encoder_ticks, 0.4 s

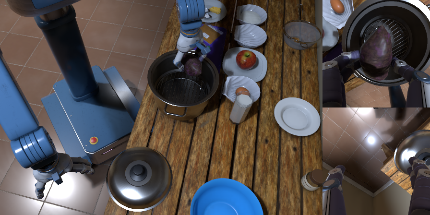R joints 117 0 66 0 -50 -90, 659 -226 182, 0 0 -100, 0 100 0, 126, tips 0 -75 146, 12 74 147, -12 74 147. L joints 141 16 113 146 28 -64, 498 303 203, 3 7 -100, 10 -99 -7, 55, tips 0 36 145, 12 -38 147, -12 -35 147. Torso joints 781. Camera 1016 -123 982, -45 27 -85, 52 85 -1
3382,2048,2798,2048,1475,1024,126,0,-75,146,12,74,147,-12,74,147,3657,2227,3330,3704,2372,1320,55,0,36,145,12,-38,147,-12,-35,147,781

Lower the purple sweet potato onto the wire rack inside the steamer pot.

3382,2048,2798,2048,1474,1024,126,0,-75,146,12,74,147,-12,74,147,3641,2163,3333,3809,2335,1269,40,0,15,140,12,-23,144,-12,-18,144,781
